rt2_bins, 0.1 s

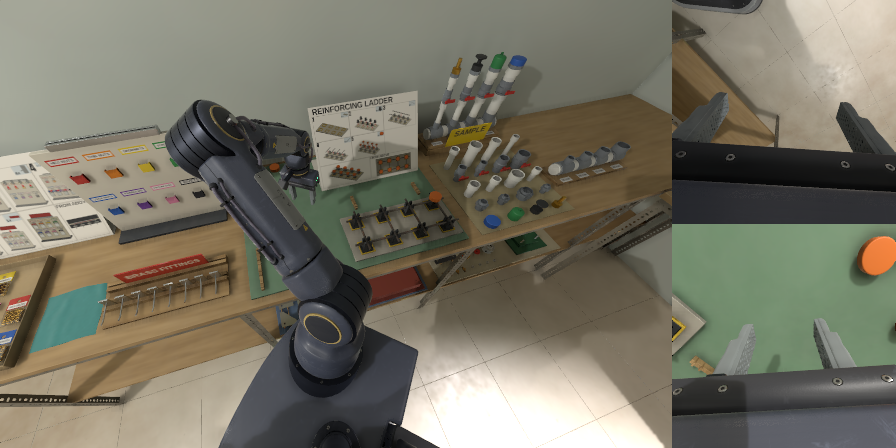R 334 -537 105, -1 0 -100, 100 10 -1, 58. L 316 363 263, 0 0 -100, 0 100 0, 110. Base. Head -66 54. Camera 2 -67 746, 24 -53 -81, -91 -41 0

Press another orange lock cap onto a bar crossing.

0 144 137 127 128 129 122 120 128 128 128 128 128 128 0 128 128 128 128 128
